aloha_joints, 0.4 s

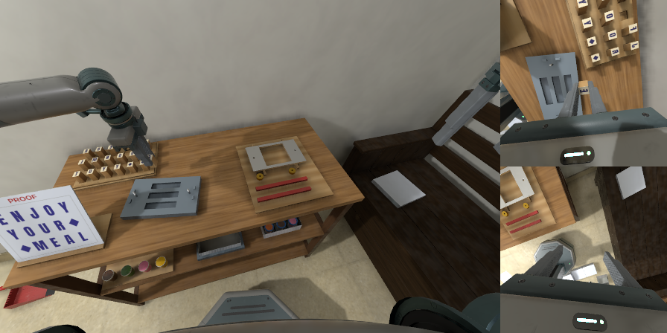R joints 122 82 -88 121 -68 116 -118, 388 -472 325, 0 0 -100, -30 -96 0, 102. L joints 99 54 -101 112 87 -82 -29, 583 307 119, 10 2 -99, 99 5 11, 23. Torso joints 661. Base. Camera 132 -6 583, 65 -4 -76, -6 -100 0
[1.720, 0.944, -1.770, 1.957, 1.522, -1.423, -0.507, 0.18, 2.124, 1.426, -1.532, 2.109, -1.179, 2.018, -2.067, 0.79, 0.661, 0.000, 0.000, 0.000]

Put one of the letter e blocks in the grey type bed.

[1.670, 0.892, -1.778, 2.136, 1.435, -1.392, -0.306, 0.10, 2.124, 1.425, -1.531, 2.109, -1.179, 2.018, -2.067, 0.79, 0.661, 0.000, 0.000, 0.000]
